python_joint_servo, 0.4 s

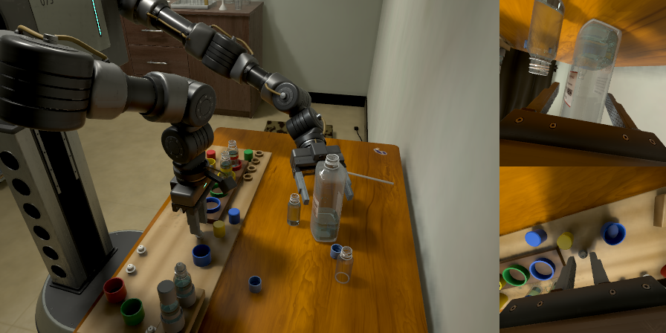R joints 90 25 -114 101 -66 -4 -15, 497 -193 51, 0 0 -100, 1 -100 0, 27. L joints 64 -2 -68 26 -27 24 41, 752 -86 102, 41 -86 -32, 90 43 0, 85. Torso joints 706. Base. Camera 794 -728 590, -26 79 -55, 95 31 -2
right.servo_j([1.579, 0.439, -1.993, 1.769, -1.154, -0.071, -0.265])
right.gripper.move(0.027)
left.servo_j([1.111, -0.042, -1.180, 0.459, -0.468, 0.427, 0.718])
left.gripper.move(0.085)
torso.move(0.706)
base.move(0.000, 0.000, 0.000)

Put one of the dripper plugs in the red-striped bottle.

right.servo_j([1.544, 0.434, -2.004, 1.743, -1.132, -0.095, -0.285])
left.servo_j([1.111, -0.036, -1.195, 0.473, -0.456, 0.426, 0.735])
left.gripper.move(0.090)
